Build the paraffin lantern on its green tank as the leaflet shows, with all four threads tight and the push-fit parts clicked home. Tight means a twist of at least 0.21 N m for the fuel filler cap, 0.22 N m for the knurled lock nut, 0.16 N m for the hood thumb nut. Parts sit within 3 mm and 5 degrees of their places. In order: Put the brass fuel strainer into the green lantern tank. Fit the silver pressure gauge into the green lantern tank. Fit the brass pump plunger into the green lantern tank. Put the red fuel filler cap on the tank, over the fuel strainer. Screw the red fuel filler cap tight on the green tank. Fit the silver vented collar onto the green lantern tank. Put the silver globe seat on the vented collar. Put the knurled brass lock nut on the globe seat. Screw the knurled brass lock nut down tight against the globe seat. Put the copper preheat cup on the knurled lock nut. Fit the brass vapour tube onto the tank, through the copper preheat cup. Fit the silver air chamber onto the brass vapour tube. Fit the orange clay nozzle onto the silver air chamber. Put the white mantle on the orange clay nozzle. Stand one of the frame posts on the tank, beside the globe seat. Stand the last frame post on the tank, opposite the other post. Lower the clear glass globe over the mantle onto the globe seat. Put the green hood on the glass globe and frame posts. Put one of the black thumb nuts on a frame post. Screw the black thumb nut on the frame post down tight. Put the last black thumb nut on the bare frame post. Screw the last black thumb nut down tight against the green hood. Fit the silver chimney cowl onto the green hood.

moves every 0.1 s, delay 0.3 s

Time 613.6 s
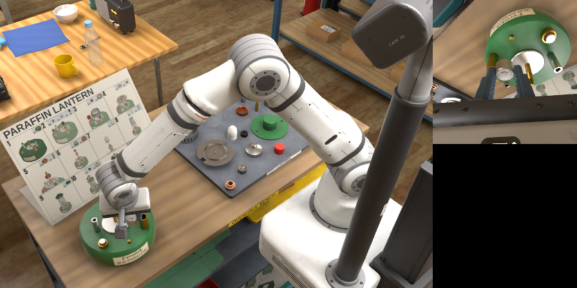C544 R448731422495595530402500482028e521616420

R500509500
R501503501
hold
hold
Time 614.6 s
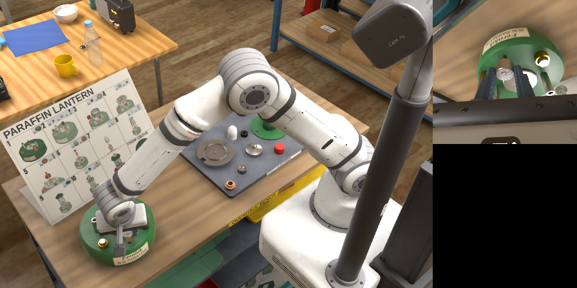C544 R446738419494595530402500480028e517620418

R500505500
R500504500
R500505500
R500505500
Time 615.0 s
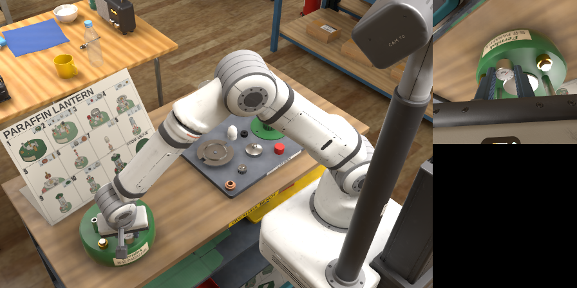C544 R446741419494595530402501479028e516621418

R501506500500500500500
R501506500
R501505500
R501506501
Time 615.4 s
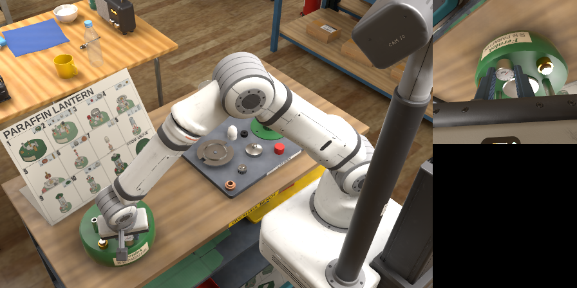C544 R446742419494595529402500479028e515622418

R501508501
R501510501
R501512501
hold
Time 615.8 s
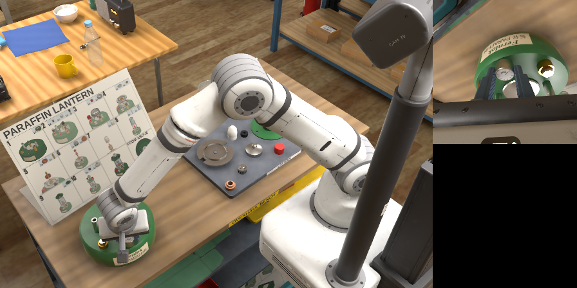C544 R446743419493595530402499479028e514622417

hold
hold
R502504501
R502498501
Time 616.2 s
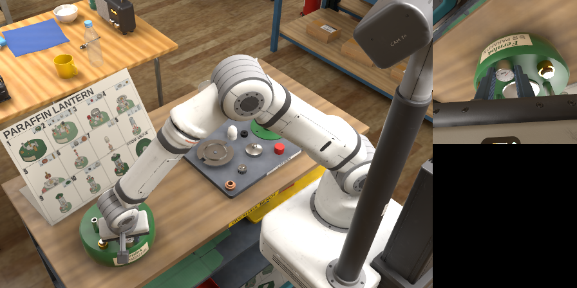C544 R446744419493595530402499479028e514623417

R502497501
hold
hold
R501499500500500500500
hold
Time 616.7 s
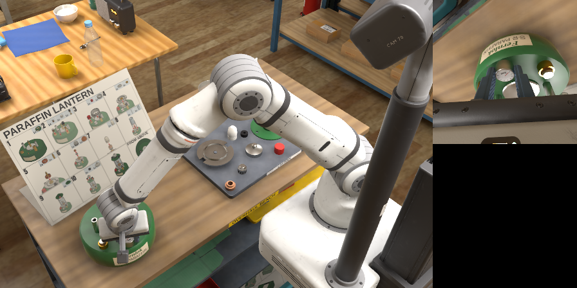C544 R446744419493595529402499479028e514622418

hold
hold
R500499500
hold
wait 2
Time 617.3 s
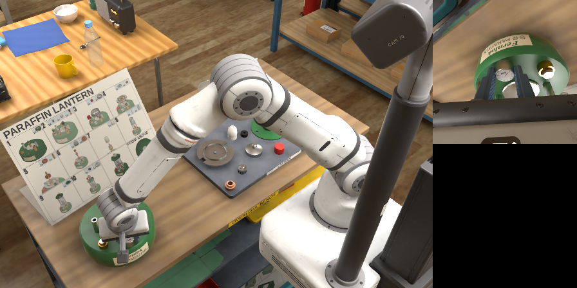C544 R446744419493595529402499479028e514622418

R500500500500500500510
hold
hold
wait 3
R501488500
